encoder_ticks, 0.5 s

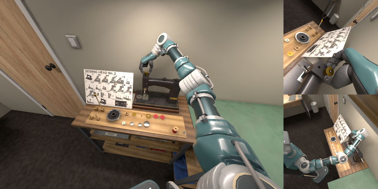R joints 84 36 -53 41 94 -91 -62, 684 -275 297, 0 -1 -100, 39 92 -1, 24, tips 15 26 125, 24 65 126, 6 65 126, -10 40 66, -21 39 60. Torso joints 729. Base. Head -21 44. Camera 132 -33 654, 67 -25 -69, -35 -94 0
3002,2454,1448,2517,3114,1010,1339,24,15,26,125,24,65,126,6,65,126,-10,40,66,-21,39,60,729,0,0,2048,1813,2545

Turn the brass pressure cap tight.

2987,2495,1426,2602,3119,1068,1454,6,16,38,122,23,56,124,6,55,124,-10,40,64,-21,39,58,728,0,0,2048,1813,2545
